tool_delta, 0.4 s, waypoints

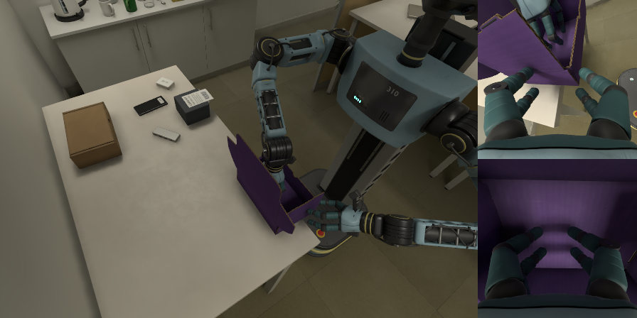R 128 802 468, -1 100 0, 53 0 -85, 34, tips 19 -28 130, 19 22 129, -19 29 130, -19 -26 130. L 271 755 354, -74 50 44, 66 44 61, 65, tips 18 39 131, 19 -43 131, -19 -39 131, -19 39 131. Base. Camera 1618, 2 80 59, 100 -3 0

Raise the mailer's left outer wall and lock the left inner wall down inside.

R501498514501501501507t500500501i500507502m500500502r500497501 L515493510490494515463t500485498i500522497m500519497r500481497 B500500500
